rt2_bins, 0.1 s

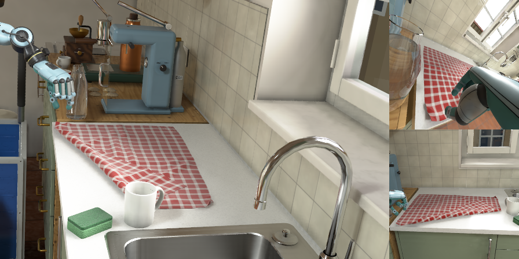R 378 409 91, 11 13 -99, 60 78 17, 17, tips 18 31 148, 18 80 150, 8 51 88, -12 48 78, -26 46 71. Camera 2249 284 711, -89 30 -34, 28 95 11

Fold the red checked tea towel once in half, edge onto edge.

0 123 125 123 130 126 125 217 128 128 128 128 128 128 128 128 128 128 128 128 128 128 128
